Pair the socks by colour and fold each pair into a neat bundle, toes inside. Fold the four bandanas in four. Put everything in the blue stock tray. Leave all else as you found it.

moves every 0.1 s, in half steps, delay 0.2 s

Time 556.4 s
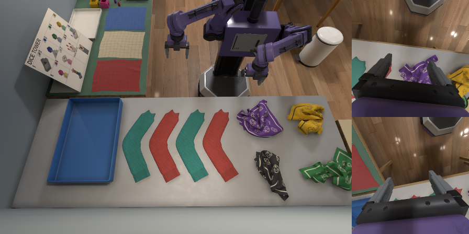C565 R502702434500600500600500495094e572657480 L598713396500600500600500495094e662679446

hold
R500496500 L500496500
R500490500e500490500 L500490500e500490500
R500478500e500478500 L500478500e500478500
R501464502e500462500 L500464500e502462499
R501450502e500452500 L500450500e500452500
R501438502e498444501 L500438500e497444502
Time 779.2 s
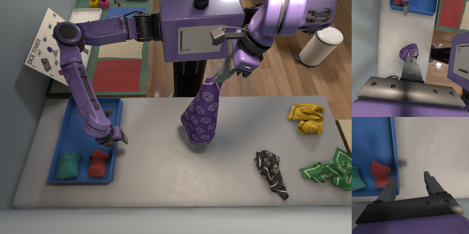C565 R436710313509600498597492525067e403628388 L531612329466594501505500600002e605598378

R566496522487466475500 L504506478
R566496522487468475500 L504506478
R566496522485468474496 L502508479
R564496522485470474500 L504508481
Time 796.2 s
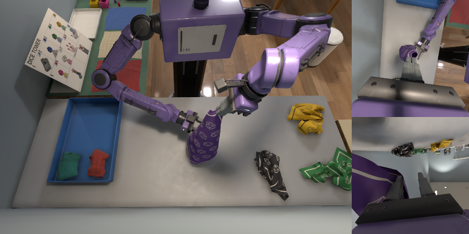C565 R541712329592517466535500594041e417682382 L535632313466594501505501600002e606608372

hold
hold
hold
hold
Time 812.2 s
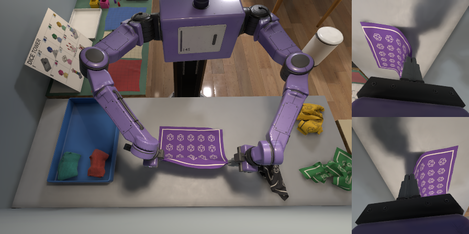C565 R480706292508600499504500600002e430630360 L558705288466594502494500400002e612642363

R502500538493498500500e463500523 L503502537494504499500
R501502550489496498500e452494533 L504502551492508498500
R502504559489496498500e449494538 L503506561489510498500
R501508565486496497500e450494540 L502506567487512499500
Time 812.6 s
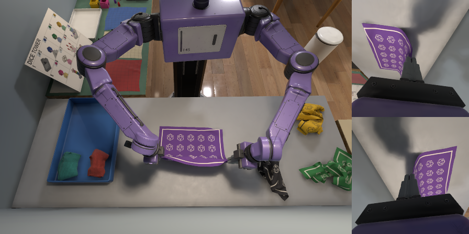C565 R480706297508600496504503600002e426629363 L559706293466594500492497400002e618641365

R502510567486496497500e451502539 L503510568486512500500
R503514564484494499500 L504514565486514500500
R502516562484494499500 L503516564484514501500
R502520559483492500500 L503520561483516500500
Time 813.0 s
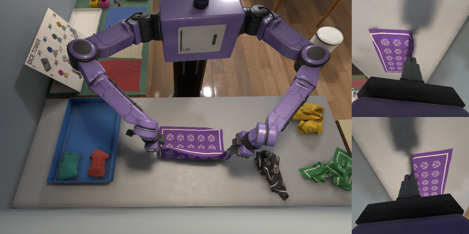C565 R480708307510599488501511599002e417629370 L559707304467594494486489402002e629640371

R501526558483492500500 L502528559480516502500
R502534555481492501500 L503534557478516500500
R500540553480492499500 L502540555477516502500
R501546550478492500500 L503544554477516502500
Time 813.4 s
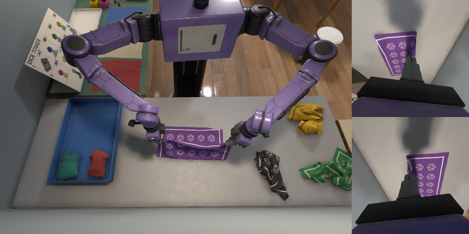C565 R480712316511597479497521598002e411630375 L560711313466593487477478405002e637641378

R501548550478492500500 L503550554474518501500
R503550549478492500500 L502550552474518501500
R501550548480492502500e479538522 L503552549474518498500
R500550546480490502500e482538520 L502550545474516498500
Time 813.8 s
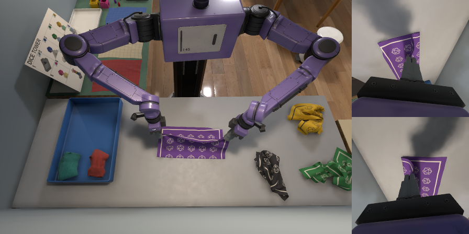C565 R481719325511594468493533594002e407634380 L560719322463590477468465412002e643644384

R501552543478490503500 L502552545475516495500
R500552542477490502500 L500550542475518495500
R500554539480490502500 L500554542477518494500
R499552537480488502500 L499554540475518493500
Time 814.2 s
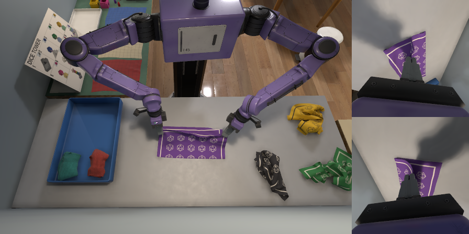C565 R481728332512590458487544589002e404640382 L561727329463587468460454421002e647647388

R500552534480488502500 L499554537475516493500
R500550532480488502500 L500552534477516494500
R501544526484490501500 L498544528481514494500
R501534519488492501500 L499534520485510496500
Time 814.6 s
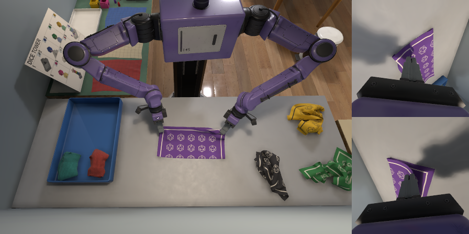C565 R481736338514585449481553583002e404646383 L560736335462584460451446432002e648652391

R501522512 L499522513491506497500
R499512506496498501500
R499504503
hold
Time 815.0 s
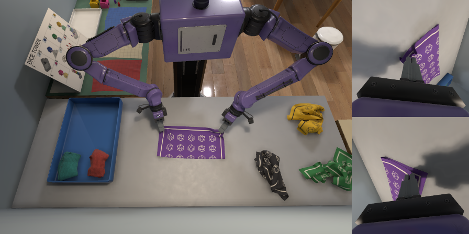C565 R481741340515582445478557579002e404649383 L560741338462582457447442438002e648656392

hold
R500498500500500500510 L500498500500500500510
R498498501500500500513 L503498501500500500513
L504498502
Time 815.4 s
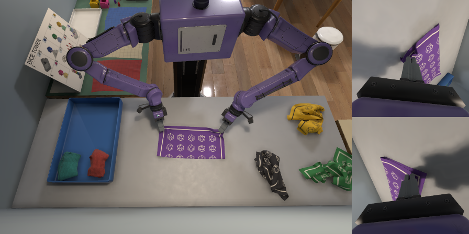C565 R481741340515582445478558579012e404649383 L560741338462582456446442438012e648656392

R497498502500500500507 L504500502500500500507
L502500503
R499498503 L502498503
hold
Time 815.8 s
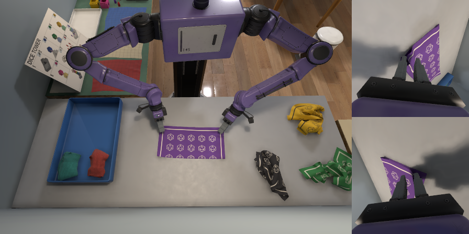C565 R480741340515582445478558579022e403649384 L561741338462582456446442438022e649656393

hold
hold
R495498513501500502500 L509500513
R488496528503500501503 L520498525500500500503
R482492541504500502500 L532492539
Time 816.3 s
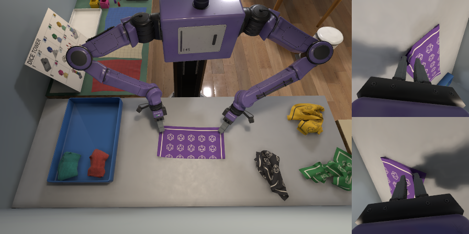C565 R480741341515582445478558579022e403649384 L561741339462582456446442438022e649656393

R483486546507500503500 L542486544
R490480534513504501503 L545476537501504494500
R497470514517508500505 L545470527503508491503
R505462497525516497500 L540458516505514482500
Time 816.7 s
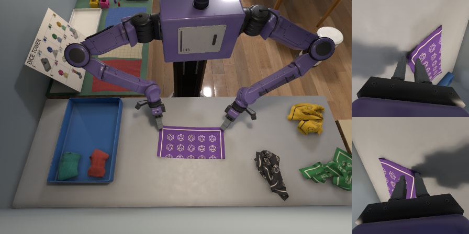C565 R478739347514583447478555580028e400648390 L566739344462582456446442438025e654654402

R509454489528524495503 L538450510508520477500
R514452485531530493500 L536444507509528472500
R516454484531534493503 L536442507510532469503
R517462483530536494500e521472461 L539450507511534470500
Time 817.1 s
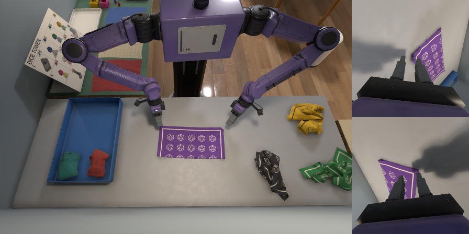C565 R478733347511590457487544589033e400644389 L573732347467586461436449442028e657647407

R519472482527536493504 L541458506508534473500
R522484482523536494500 L544468504507534475500
R526490482520536494503 L546474502505534479500
R531492481515536494500 L547476501504534481500
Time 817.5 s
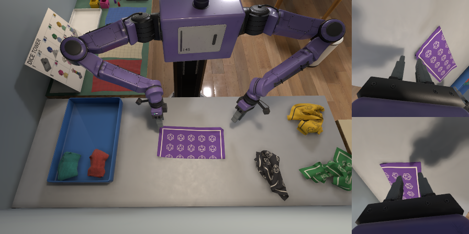C565 R481727344508595470507529595040e404640382 L580724348475592471420464453031e657642409

R534492479515538494504 L548480503503536483504
R538494478513538494500 L550480502503536483500
R540494477513538494503 L553482502503538483500
R542496476511538495500 L553482500501538484500
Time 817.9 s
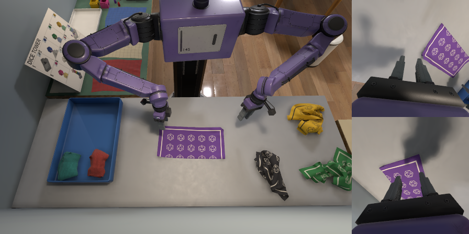C565 R486726341505597478527520594047e411637374 L587721349480595477408473470035e659641414

R545496476512540496504 L554484501501540484500
R545496476512540496500 L554486501501540484500
R547496477511540495503e547494463 L554486501503540486504
R546496478509540496500e545498466 L553488500503540486500
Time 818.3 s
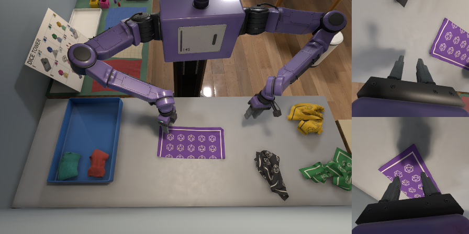C565 R493725337504599483548513587054e419634366 L596718349484597482402482490035e660641419

R544498479509540496500 L552488501503540486500
R541498479508540497500 L552490501501540487500
R538498481508538497504 L550492502502540489500
R536498482508538497500 L550492502502540489500
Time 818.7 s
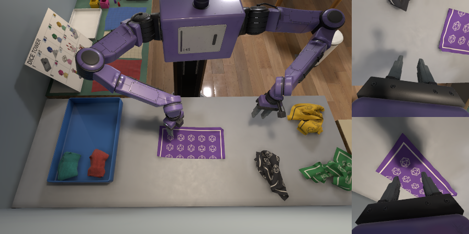C565 R500725333503599489567507574057e427633361 L605716349488598486401490513039e660642423

R533498484506538498500 L548492503503540491503
R531500486506538498500 L547492501503540491500
R530502487506536498504e535502483 L547492501503538491500
R530504487506536498500e533506484 L547494501503538491500
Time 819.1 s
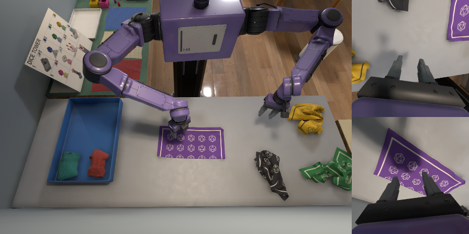C565 R506724330502600492581503558061e434632357 L613714349491599489406495535042e661644426

R528506488506536498500 L546494502503540491500
R528508488504536499500 L546494502503540491500
R526508489504536499503 L543494502504540492503
R526508489504534499500 L546496502504540492500
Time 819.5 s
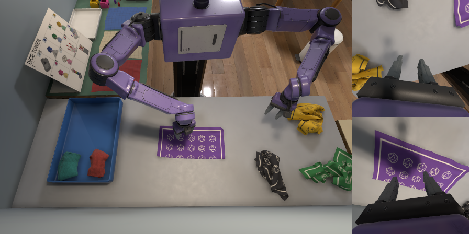C565 R511725328501600496592501540065e440633355 L620713349494600493416499554042e661645428

R525510490504534499500 L544496504504540492500
R524510488503534501500e532504490 L546496502504540492500
R523512491503536501500e532508490 L543496502504540495500
R521512492503534501500e526510492 L540496501504538495500
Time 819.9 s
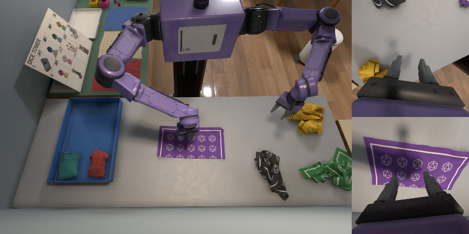C565 R515727326500600498598500521068e446633353 L628713350497600496431501572045e661646429

R520512494503530501500 L537498501504536495500
R515510494502524499500 L531498503504530495500
R511508495500520500500 L524500503502522496500
L514500503502514499500
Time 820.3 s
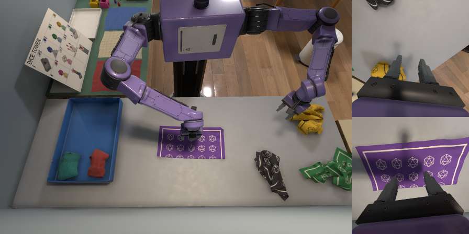C565 R519729325500600500600500503068e450634352 L634712350499600499448501585045e661646430

R504502499500506500500
hold
hold
hold
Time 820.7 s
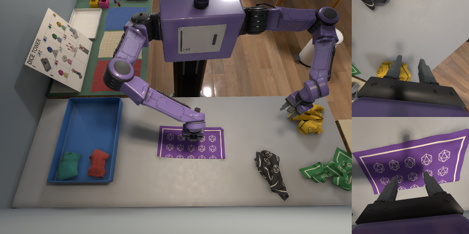C565 R520730325500600500600500495068e451634351 L637712350500600500455500589045e661646430

R500508500
R500518500
R498532501
R500542500
R500550500
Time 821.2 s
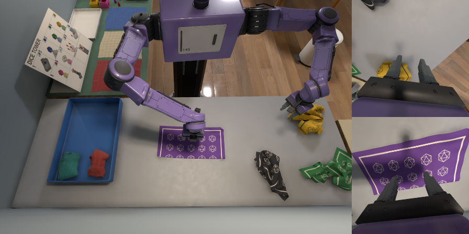C565 R520731325500600500600500495068e452635351 L637712350500600500455500589045e661646430

R500556500e511536495
R500556500e509536496
R500552500e509540496
R500540500
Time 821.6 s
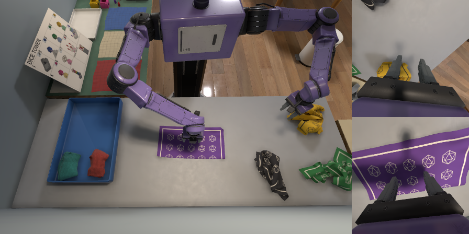C565 R520739325500600500600500495068e454640350 L637712350500600500455500589045e661646430

R500528500 L500500500
R500518500
R500512500
hold
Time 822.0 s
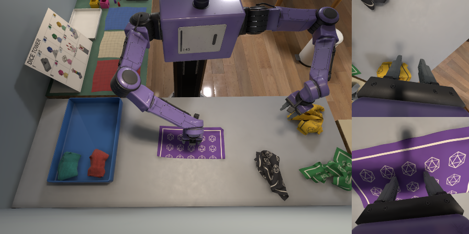C565 R520746324500600500600500496068e455644350 L637712350500600500455500589045e661646430

hold
R498502501
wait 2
R500502500500500500494
hold
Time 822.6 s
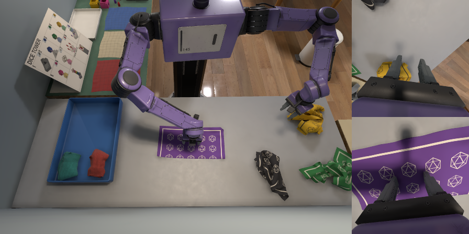C565 R520747325500600500600500496068e455645350 L637712350500600500455500589045e661646430

hold
hold
R500502500500500500492
hold
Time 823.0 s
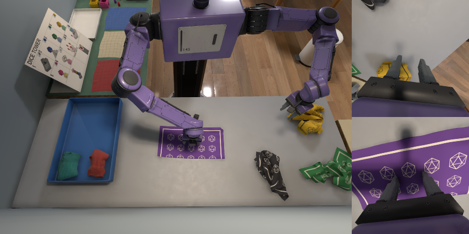C565 R520747325500600500600500496062e455645350 L637712350500600500455500589045e661646430

hold
hold
R498502501500500500492
hold
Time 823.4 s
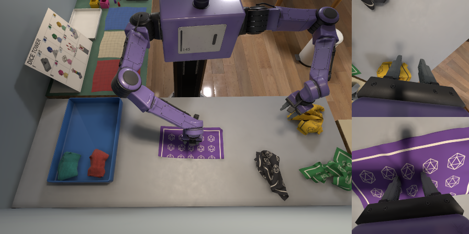C565 R520747325500600500600500496054e455645350 L637712350500600500455500589045e661646430

hold
hold
R498502501500500500492
hold
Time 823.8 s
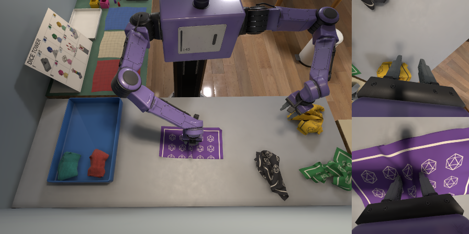C565 R520747325500600500600500496046e455644350 L637712350500600500455500589045e661646430

hold
hold
R500502500501500502492
hold
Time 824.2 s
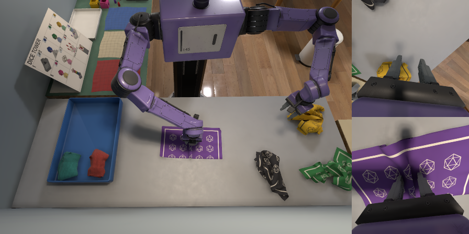C565 R520747325500600499600500496038e455644350 L637712350500600500455500589045e661646430

hold
hold
hold
R500502500500500500492
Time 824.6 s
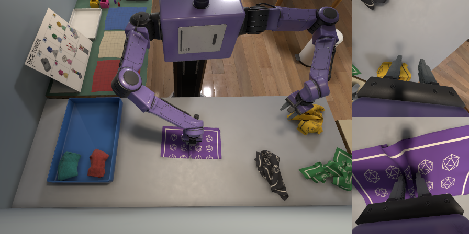C565 R520747325499600500600501496030e456644350 L637712350500600500455500589045e661646430

hold
hold
hold
R498502501500500500492
hold
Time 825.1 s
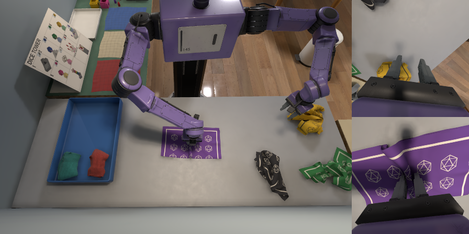C565 R520747325499600500600501496022e456645350 L637712350500600500455500589045e661646430

hold
hold
R498502501500500500494
hold
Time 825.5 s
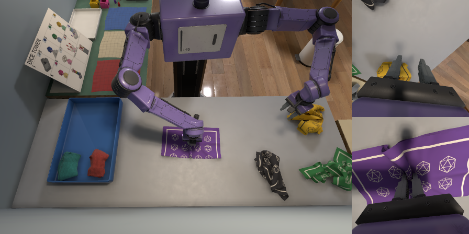C565 R520747325500600500600500496015e456644350 L637712350500600500455500589045e661646430

R500502500500500500495
R500502500500500500495
hold
hold
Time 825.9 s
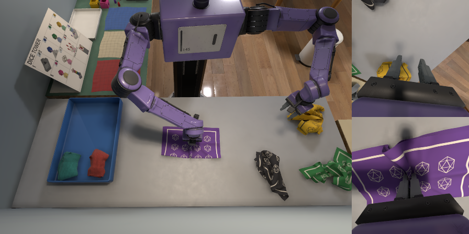C565 R520747325500600499600500496008e456644350 L637712350500600500455500589045e661646430

R500500500
R500496500
R498484501
R498470501
R498448501
R499430498e482460505
R500416500e479456508
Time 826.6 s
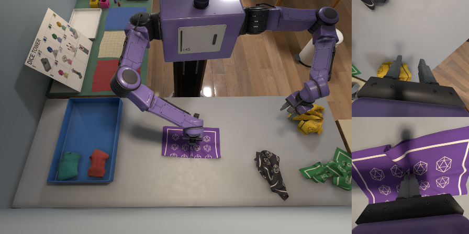C565 R520743325500600499600500496003e455641350 L637712350500600500455500589045e661646430

R500410500
R500408500
R500412500
R500416500e482456513
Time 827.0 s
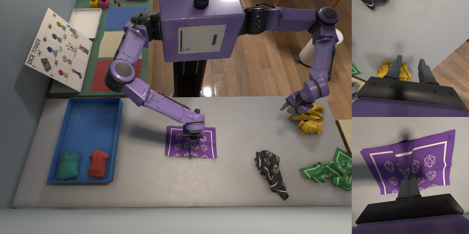C565 R520729325500600499600500496003e451634351 L637712350500600500455500589045e661647430

R498422501
R495426503
R493428505
R490428507
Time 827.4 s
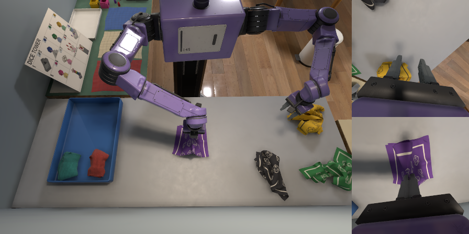C565 R520716325500600499600500496003e449626354 L637712350500600500455500589045e661646430

R489428505e480466516
R487430506e478470518
R487436506e480474516
R489446505
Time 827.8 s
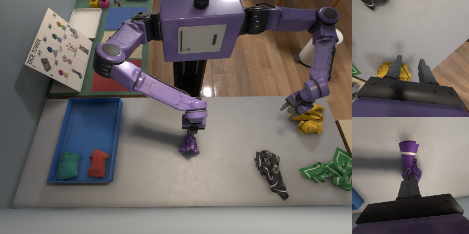C565 R518704326500600499600500496003e445620356 L637712350500600500455500589045e661646430

R492458506
R495474503
hold
hold
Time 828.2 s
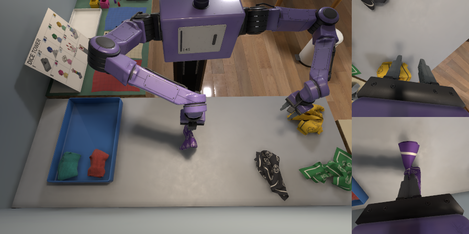C565 R517696327500600499600500496003e443616359 L637712350500600500455500589045e661646430

hold
hold
hold
hold
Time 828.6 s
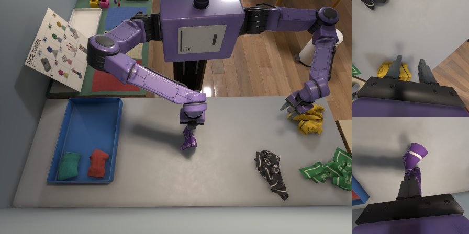C565 R516696327500600500600500496003e443616359 L637712350500600500455500589045e661646430

hold
hold
hold
hold
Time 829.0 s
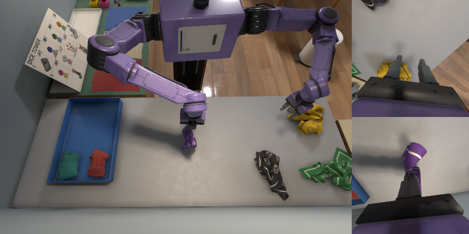C565 R516696327500600500600500496003e443616359 L637712350500600500455500589045e661646430

hold
hold
hold
hold
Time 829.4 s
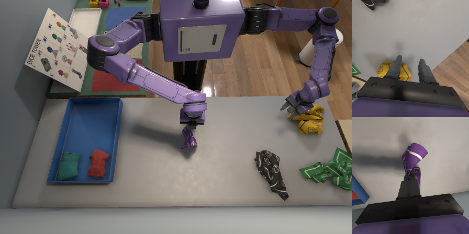C565 R516696327500600500600500496003e443616359 L637712350500600500455500589045e661646430

hold
hold
hold
hold
